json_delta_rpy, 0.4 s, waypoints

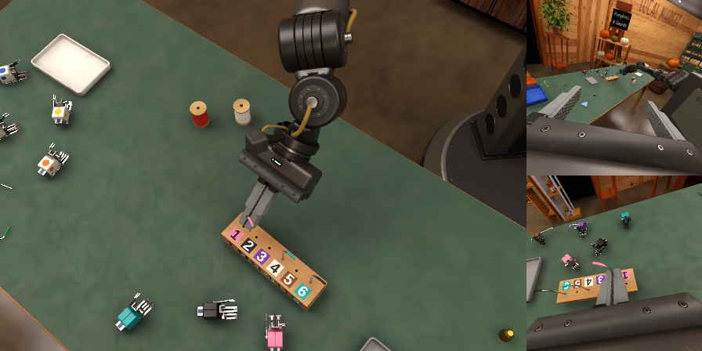R 325 -785 87, 55 -53 -64, -70 -71 0, 2. L 463 64 400, -7 -98 -19, -100 7 4, 110. Camera 621 -759 820, -45 0 -89, 8 100 -4

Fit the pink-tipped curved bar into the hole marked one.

{"right": {"position": {"x": -4.2, "y": -5.6, "z": -2.0}, "rotation": {"roll": 0.0, "pitch": 0.0, "yaw": -17.3}, "grip": 0.00}, "left": {"position": {"x": -0.1, "y": 0.2, "z": 0.4}}}
